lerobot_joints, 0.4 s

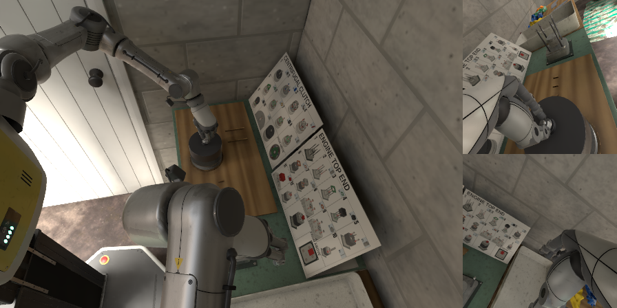R joints 78 53 -53 118 -118 96 -105, 554 -98 501, 0 0 -100, 100 0 0, 104, tips 9 -10 133, 25 112 135, 7 113 135, -11 113 131. L joints 8 75 -37 105 90 -35 -41, 478 446 142, 0 1 -100, -60 80 1, 3, tips 16 -36 134, 19 -63 136, 7 -48 68, -11 -46 61. Torso joints 922. Base. Camera 511 -262 1041, 6 57 -82, 100 -7 2
{"right_j1.pos": 78.4, "right_j2.pos": 53.0, "right_j3.pos": -53.3, "right_j4.pos": 117.8, "right_j5.pos": -118.3, "right_j6.pos": 96.0, "right_j7.pos": -105.0, "right_grip.pos": 100, "right_thumb_x.pos": 8.8, "right_thumb_y.pos": -10.0, "right_thumb_z.pos": 133.1, "right_index_x.pos": 24.9, "right_index_y.pos": 112.2, "right_index_z.pos": 134.9, "right_middle_x.pos": 6.5, "right_middle_y.pos": 112.7, "right_middle_z.pos": 135.3, "right_ring_x.pos": -11.4, "right_ring_y.pos": 113.1, "right_ring_z.pos": 131.3, "left_j1.pos": 7.6, "left_j2.pos": 74.6, "left_j3.pos": -37.3, "left_j4.pos": 105.5, "left_j5.pos": 89.9, "left_j6.pos": -35.2, "left_j7.pos": -40.7, "left_grip.pos": 3, "left_thumb_x.pos": 16.2, "left_thumb_y.pos": -36.1, "left_thumb_z.pos": 134.2, "left_index_x.pos": 19.0, "left_index_y.pos": -63.2, "left_index_z.pos": 136.0, "left_middle_x.pos": 7.1, "left_middle_y.pos": -48.2, "left_middle_z.pos": 67.8, "left_ring_x.pos": -10.9, "left_ring_y.pos": -45.8, "left_ring_z.pos": 60.5, "t1.pos": 921.7, "forward.pos": 0.0, "left.pos": 0.0, "turn_left.pos": 0.0}

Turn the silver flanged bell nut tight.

{"right_j1.pos": 78.5, "right_j2.pos": 53.0, "right_j3.pos": -53.3, "right_j4.pos": 117.8, "right_j5.pos": -118.2, "right_j6.pos": 96.1, "right_j7.pos": -104.9, "right_grip.pos": 100, "right_thumb_x.pos": 8.8, "right_thumb_y.pos": -9.9, "right_thumb_z.pos": 133.1, "right_index_x.pos": 24.9, "right_index_y.pos": 112.2, "right_index_z.pos": 134.9, "right_middle_x.pos": 6.5, "right_middle_y.pos": 112.7, "right_middle_z.pos": 135.4, "right_ring_x.pos": -11.4, "right_ring_y.pos": 113.0, "right_ring_z.pos": 131.4, "left_j1.pos": 22.7, "left_j2.pos": 66.2, "left_j3.pos": -39.5, "left_j4.pos": 88.2, "left_j5.pos": 106.9, "left_j6.pos": -74.2, "left_j7.pos": -95.7, "left_grip.pos": 1, "left_thumb_x.pos": 19.1, "left_thumb_y.pos": -56.7, "left_thumb_z.pos": 127.4, "left_index_x.pos": 20.7, "left_index_y.pos": -43.2, "left_index_z.pos": 128.2, "left_middle_x.pos": 7.1, "left_middle_y.pos": -48.1, "left_middle_z.pos": 67.7, "left_ring_x.pos": -10.9, "left_ring_y.pos": -46.9, "left_ring_z.pos": 60.3, "t1.pos": 921.7, "forward.pos": -0.1, "left.pos": 0.2, "turn_left.pos": 0.0}
